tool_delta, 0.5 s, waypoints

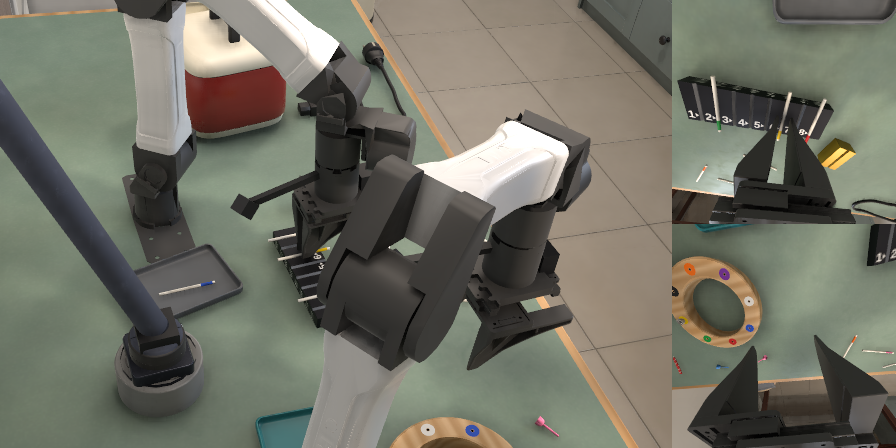R 186 697 616, 0 100 -1, -35 1 94, 75. L 12 779 835, 4 100 2, -38 0 92, 14. Camera 809, 5 66 75, 100 -7 0

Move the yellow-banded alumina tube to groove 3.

R500500500500500500500 L500499500500500500486
